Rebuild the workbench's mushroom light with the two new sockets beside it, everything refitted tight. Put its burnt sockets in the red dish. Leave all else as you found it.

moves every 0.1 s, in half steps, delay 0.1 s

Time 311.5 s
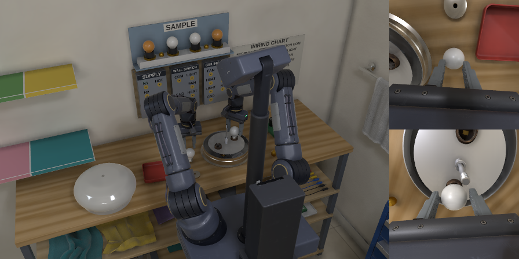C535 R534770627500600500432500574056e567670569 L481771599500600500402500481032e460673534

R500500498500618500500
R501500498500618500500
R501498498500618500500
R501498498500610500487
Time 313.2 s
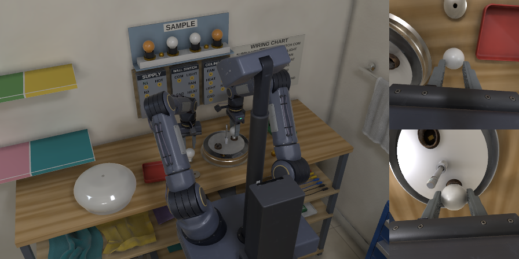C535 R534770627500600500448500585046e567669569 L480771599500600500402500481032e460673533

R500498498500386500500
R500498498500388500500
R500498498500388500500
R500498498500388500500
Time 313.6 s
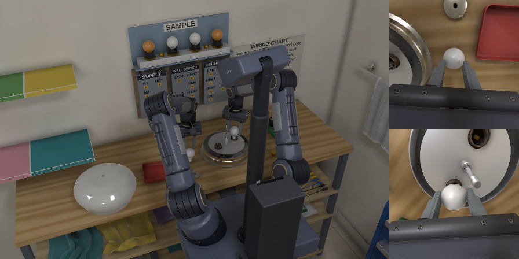C535 R534770627500600500401500516046e573671571 L481771599500600500402500481032e460673533

R500498498500388500500
R500498498500386500500
R500498498500386500500
R500498498500386500500
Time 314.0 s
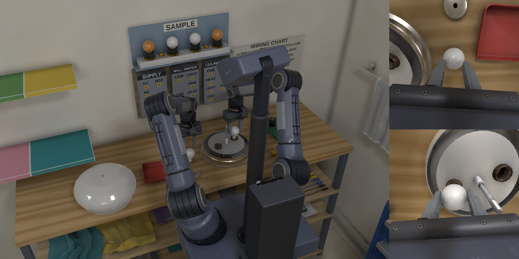C535 R534770627500600500423500437046e579673574 L481771599500600500402500481032e460673534

R500498498500386500500
R500498498500388500500
R500498498500386500500e526518516
R500498498500386502500
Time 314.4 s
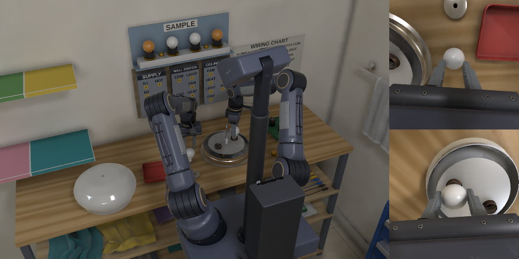C535 R534770627500600500497500400046e584676577 L481771599500600500402500481032e460673534

R500498498500388502500
R500498498500388500500
R500498498500386500500
R500496498500390500500
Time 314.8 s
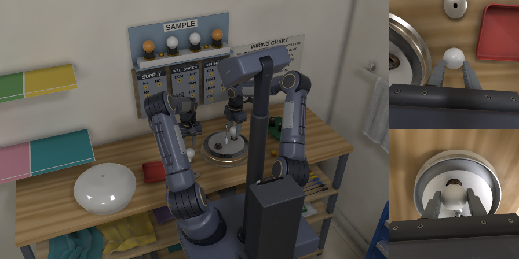C535 R534770627500600499574500432046e588680579 L481771599500600500402500481032e460673534

R500494498500396500500
R500494498500434500500
R501498498500478500500
hold
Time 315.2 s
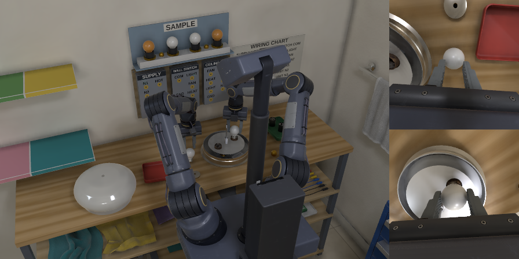C535 R534769627500600499599500486046e591682581 L481771599500600500402500481032e460673534

hold
R499474496
R501450498502508500500 L504496499
R521444501502540500500 L527480510
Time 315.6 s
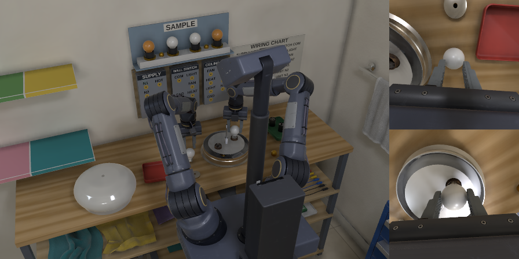C535 R534766627500600499599500486046e591679579 L481771599500600500402500481032e460673534

R544456504500576500500 L555462522
R565474507500594502500 L575448532
R574494509500598502500 L584444536
R574510509500596500500 L587442537
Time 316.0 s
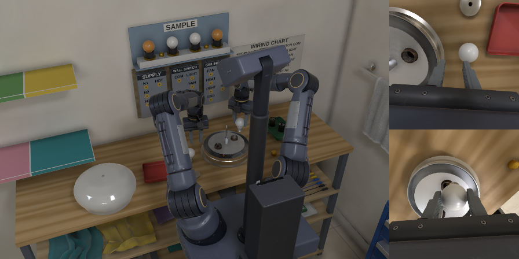C535 R545758628500600500576500435046e595674572 L493762605500600500402500481032e469674537

R572518508500596500500e520496487 L587444539
R569528506500596500500 L589446539
R565536507500596500500 L589452539
R550548505500596500500 L580472535
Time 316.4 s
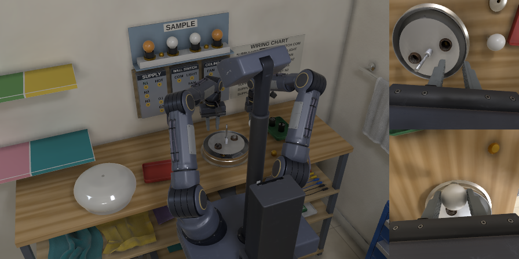C535 R560764631500600500514500401046e599673569 L513750613500600500402500481032e482679544

R538558503500592500500 L564492528
R518556500500560498500 L532500515
R505550497500528498500 L509500502
R497538497500508500500
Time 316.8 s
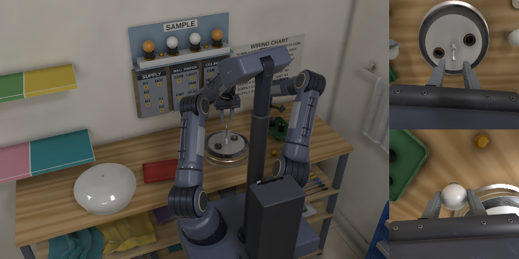C535 R568776631500600500460500408046e597675573 L524749619500600500402500481032e490684548

R498526499
R500514498
hold
hold
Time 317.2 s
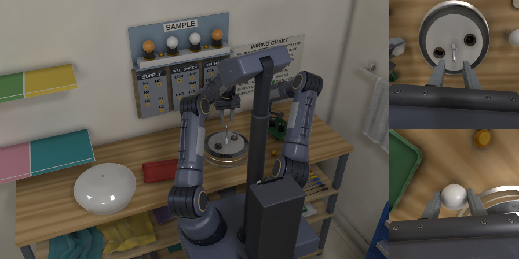C535 R567781631500600500458500409046e597677574 L524749618500600500402500481032e490684548

R500500498500500500510 L498524500
L500552500
L500568498
L497570497
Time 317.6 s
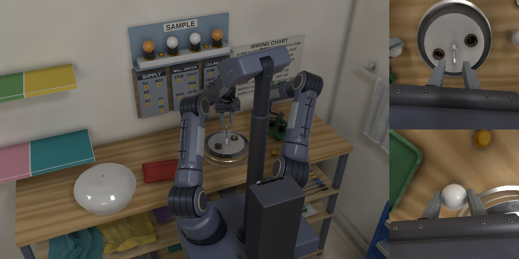C535 R567781631500600500458500409048e597677574 L524756619500600500402500481032e490686549

L497568497
R499492496 L499560496
R500474498 L500544498
R500454498500502500494 L500528498500500500483
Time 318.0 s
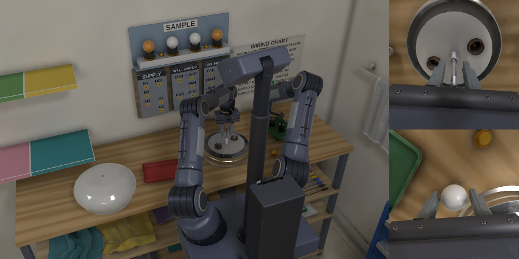C535 R568781631500600500458500409056e597676574 L524770619500600500402500481032e489689552

R499440504500514500500 L499514496
R504438516500530500479 L499504496
R512462540500554500500
R519492561500574500472
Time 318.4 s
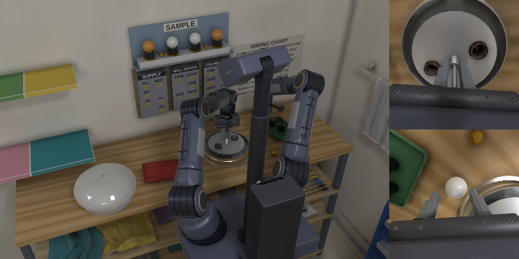C535 R568769634500600500444500417045e596674571 L524773619500600500402500481018e490690552

R517512564500574500500
R514514552502558500500
R508508527502532500500
hold
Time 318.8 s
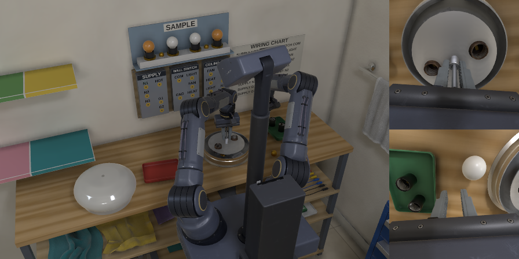C535 R572771647500600500412500453024e592679578 L524773619500600500402500481018e490690552

hold
hold
L498478499
L498454499
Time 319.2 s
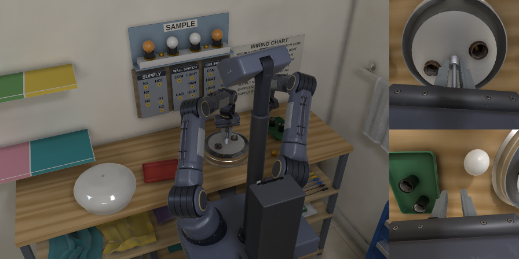C535 R572771647500600500411500454024e592679578 L524773619500600500402500481018e490690552

L500434498
L499426496
L499424496
L500422498
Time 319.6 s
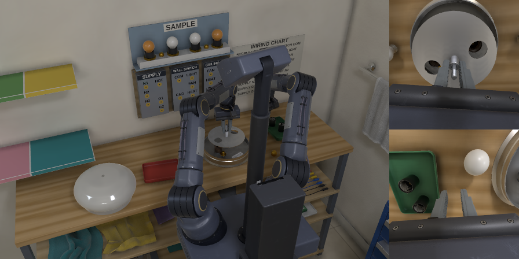C535 R572771647500600500411500454024e592679578 L524759619500600500402500481018e490685549

L500424498
R495498495 L494428493
R473496490 L466438477e470470478
R446494482 L433454458e439452461
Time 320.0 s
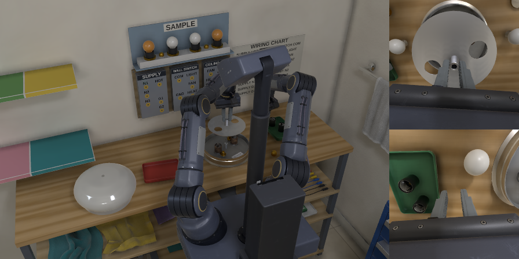C535 R571771647500600500411500454024e592679578 L523743618500600500402500481018e488681546

R422494473 L411472447
R413494469 L406482442
R411494470 L409490443
R409494470 L409492443
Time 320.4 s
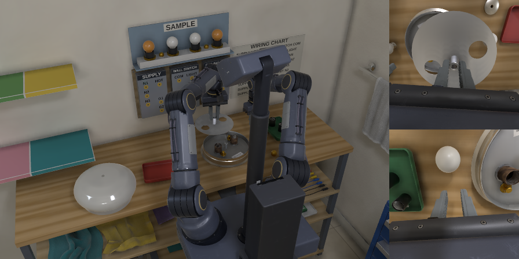C535 R555770642500600500411500454024e584677578 L504738607500600500402500481018e473669533

R409496470 L407494444
R411496470 L407496444
R420494474 L406498442
R437494478 L407498444
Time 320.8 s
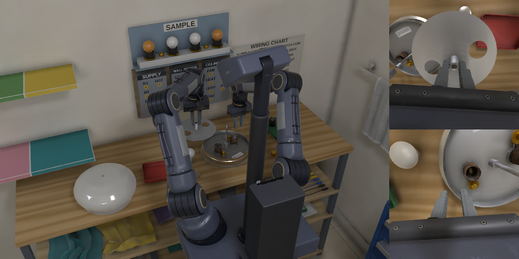C535 R535770636500600500411500454024e575677578 L484737595500600500402500481018e461663519

R464496486e485508506 L409498443
L409498445
L411500445
L408500441
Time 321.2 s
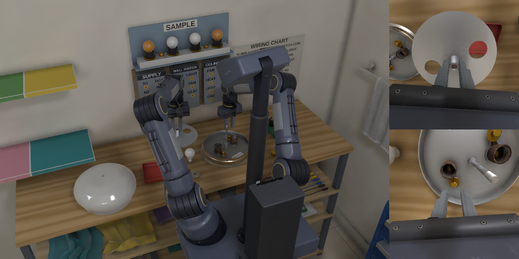C535 R528769634500600500411500454024e573677578 L464737584500600500402500481018e454660506

L406502442
L409502443
L411502445
L409504443
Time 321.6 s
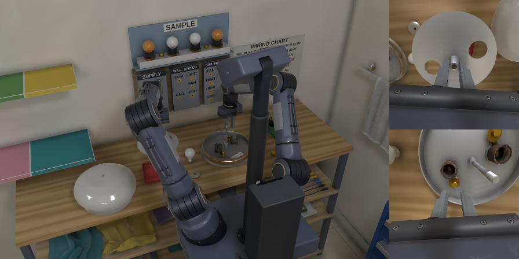C535 R528769634500600500411500454024e573677578 L444738572500600500402500481018e450659495

L409506445
L411506445
L411506445
L409508443
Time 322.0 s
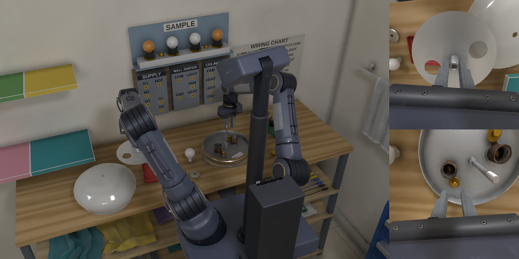C535 R528769634500600500411500454024e573677578 L423740560500600500402500481018e449659488

L411510445
L411514447
L413524446
L421532451
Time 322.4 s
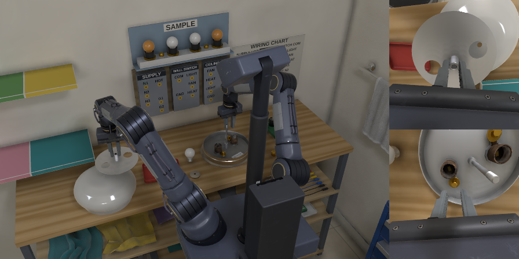C535 R528769634500600500411500454024e573677578 L404743549501600500402501481018e446660487

L449544467
L480550486
L497542497500500502500
L502528500
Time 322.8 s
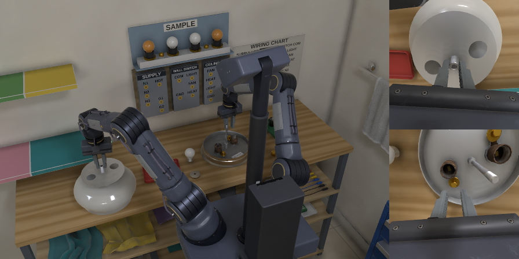C535 R528769634500600500411500454024e573677578 L394753543500600500402500481018e442662490

L504512499
hold
hold
hold
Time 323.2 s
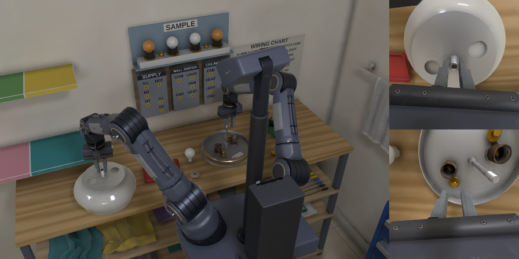C535 R528769634500600500411500454024e573677578 L394756543500600500402500481018e442663490

hold
hold
R504500499
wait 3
L502500500500500500515
hold
hold
L501500498
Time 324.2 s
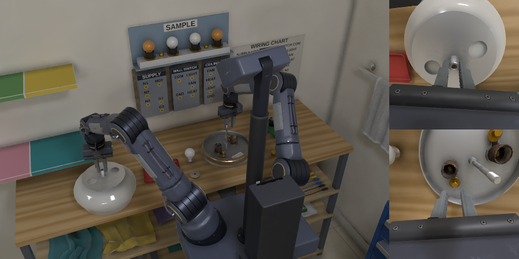C535 R529769634500600500411500454024e573677578 L394756543500600500402500481021e442663491

hold
hold
L509486502502502500500
L521464510504504501500
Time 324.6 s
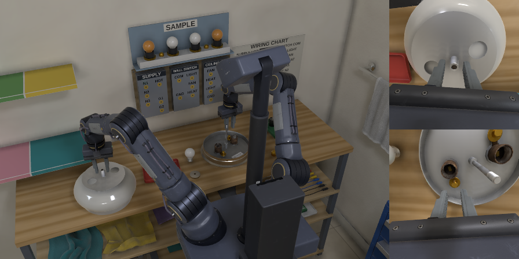C535 R529769634500600500411500454024e573677578 L394756543500600500402500481033e442662490

L545458524509508502500
L573476540513512503500
L590494549517514502500
L594502552519514502500
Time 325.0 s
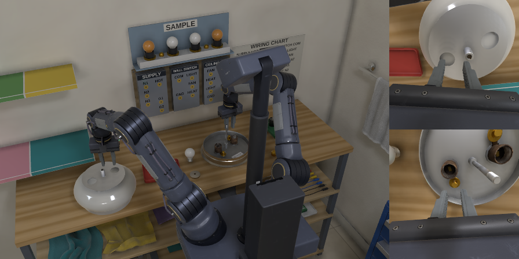C535 R529769634500600500411500454024e573677578 L406750550499600508401500489033e448659485

L595506554518516500500
L597508553518516500500
L596510551516516500497
L599510553518516500497
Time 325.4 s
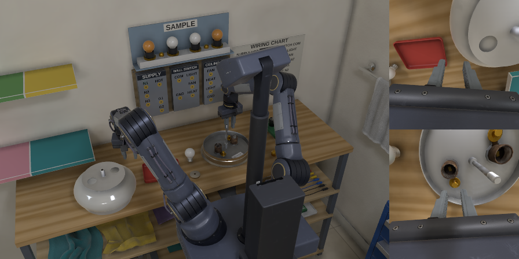C535 R529769634500600500411500454024e573677578 L426751561500598521400500500033e450658483

L597512553518516498500
L596512551518514498500
L594512550518514498500
L596514551518516498500
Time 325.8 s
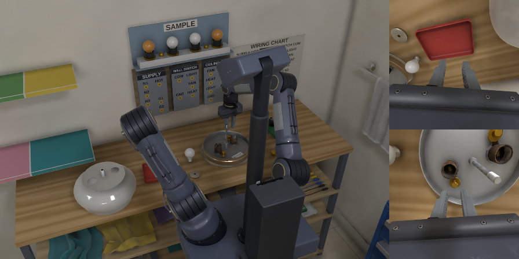C535 R529769634500600500411500454024e573677578 L447754573504594533401500511030e451658487

L596514551518516496500
L596514551518516496500
L598512549518516496500
L598512551518516496500
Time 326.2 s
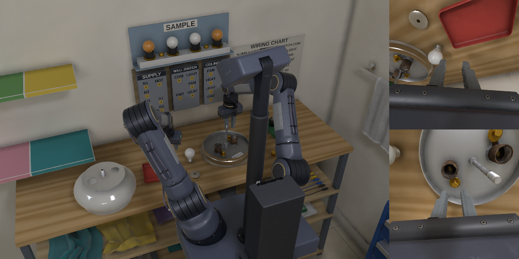C535 R529769634500600500411500454024e573677578 L468758585511589544403500523030e452659498

L594514550517516494500
L596514549517516494500
L596514549517514494500
L598514549517514494500
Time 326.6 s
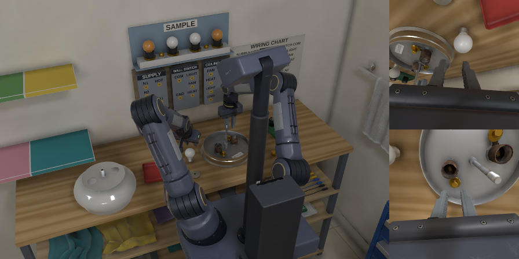C535 R529769634500600500411500454024e573677578 L489761596520582553406500535030e458661511

L596514549517516494500
L596514549517516492500
L591512546517514492500
L579510539515512492500
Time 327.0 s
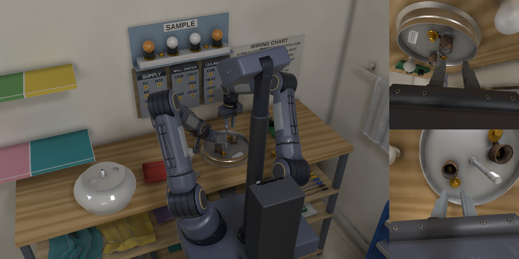C535 R529769634500600500411500454024e573677578 L510764607530574560411500545030e470664525

R500498498 L555506526511510495500
L523502509
hold
hold
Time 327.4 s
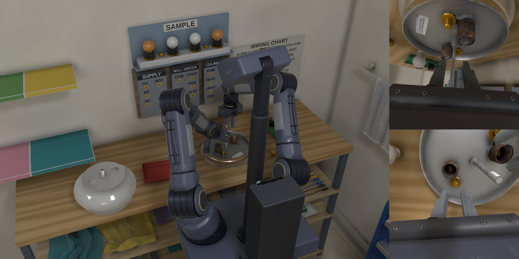C535 R529769634500600500411500454024e573677578 L520766612536570562413500550030e474666529

hold
R500522498 L507518511
R499544496 L514538523
R500554498 L518546531500498500500
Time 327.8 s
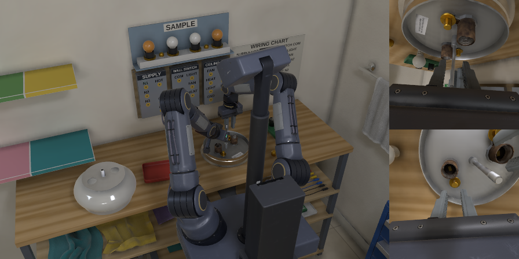C535 R529773634500600500411500454024e573679579 L521769613536570562413500550030e477669533

R500550498 L519542528
R501540498500500500500 L515532521
R501528498 L510522514
R499516496 L506510507
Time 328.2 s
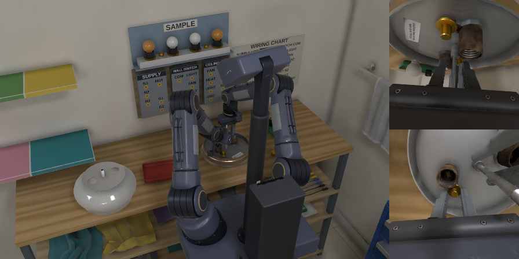C535 R529783634500600500411500454024e571683582 L524777619535570562413500549030e482675540

hold
L500498498
R500498498500500500476 L500498498500500500471
hold
hold
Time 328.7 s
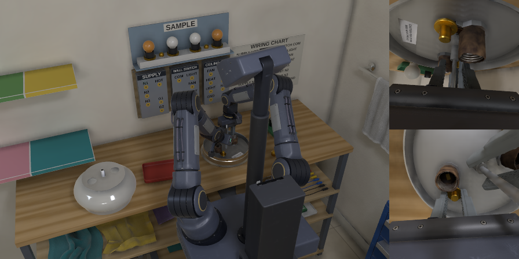C535 R529784634500600500411500454024e571683583 L525778620535570563413500549030e482675540

hold
hold
hold
hold
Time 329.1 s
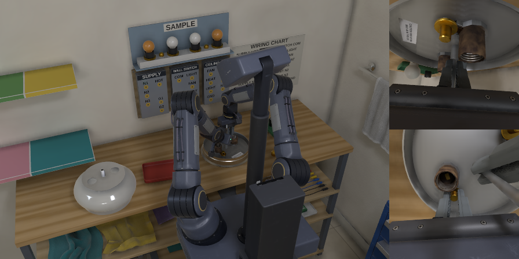C535 R528784634500600500411500454013e571683583 L525778620535570563413500549007e482675540

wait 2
L500506498
L500512498
R500494498 L500518498
R500488500 L500522498
R500484500 L500524498
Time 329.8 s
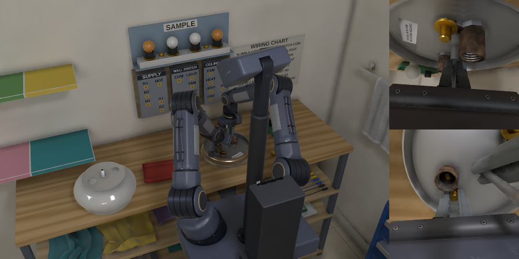C535 R528784634500600500411500454013e571683583 L525778620536569563413500549007e482675541

R500478500 L500526498
R500474500
R498470500 L497528497
hold
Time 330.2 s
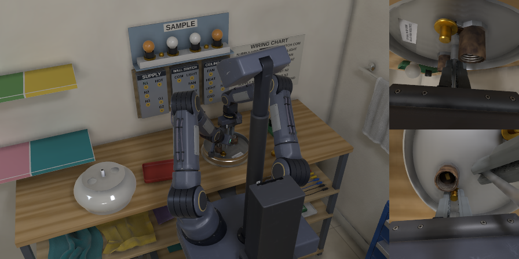C535 R529784634500600499411500454013e571683583 L526778620536568564413500550007e482675541

hold
hold
L497528497
hold
